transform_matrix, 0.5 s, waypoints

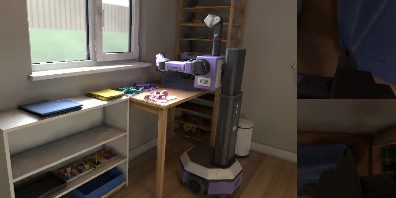R 724 -463 863, 52 0 -85, 23 -96 14, 3. L 610 -59 855, 12 -31 -94, -96 -28 -3, 4. Base. Camera -780 1818 1243, 62 -75 -25, -76 -64 3
right matrix: 0.820 0.231 0.523 0.724 0.269 -0.963 0.004 -0.463 0.505 0.138 -0.852 0.863; gripper: 0.003
left matrix: 0.254 -0.960 0.120 0.610 -0.909 -0.279 -0.308 -0.059 0.329 -0.031 -0.944 0.855; gripper: 0.004
base: 0.000 0.000 0.000

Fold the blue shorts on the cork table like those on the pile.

right matrix: 0.816 0.292 0.499 0.715 0.347 -0.938 -0.019 -0.465 0.462 0.189 -0.866 0.878; gripper: 0.006
left matrix: 0.227 -0.966 0.127 0.601 -0.924 -0.255 -0.285 -0.057 0.308 -0.052 -0.950 0.867; gripper: 0.000
